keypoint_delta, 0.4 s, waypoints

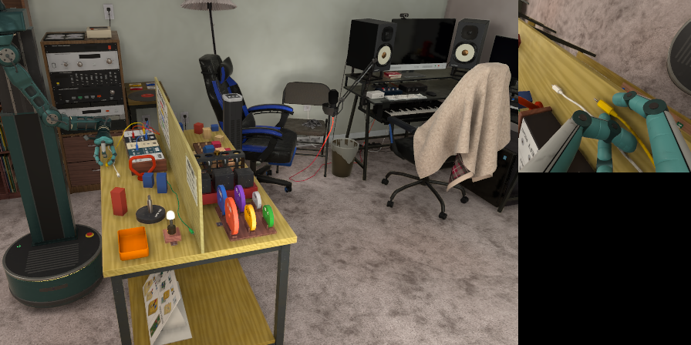R -753 950 1971, 15 77 -62, -19 63 75, 32, tips 0 29 107, 19 11 152, -19 11 152. Base. Camera 1792, 1 45 89, 100 -3 0

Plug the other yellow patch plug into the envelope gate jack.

R504502497505508510504501504t500501499i500500500m500500500 B500500500
